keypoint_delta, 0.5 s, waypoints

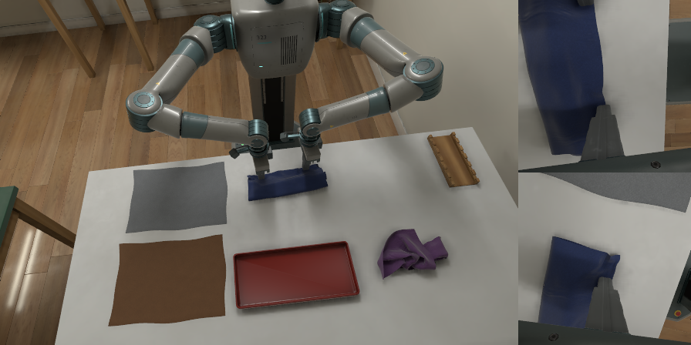R -52 1061 614, 0 100 -1, -19 1 98, 0. L 118 1061 650, 0 100 -1, -20 1 98, 0. Base. Camera 1934, -5 86 51, 100 6 0

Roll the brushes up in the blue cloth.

R496502518500500500500500500 L497500515497500506499500498 B500500500
